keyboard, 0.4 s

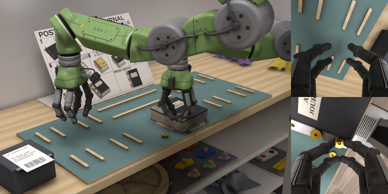R 84 558 1206, 0 100 0, 90 0 -44, 16, tips 18 -15 146, 18 16 146, -18 7 143, -18 -7 143. L -209 516 1132, 0 100 0, -48 0 -88, 32, tips 18 24 147, 18 -24 146, -18 -24 147, -18 24 146. Base. Camera 626, -1 38 92, 100 2 0

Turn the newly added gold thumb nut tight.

R> a8 w11 e46 x14
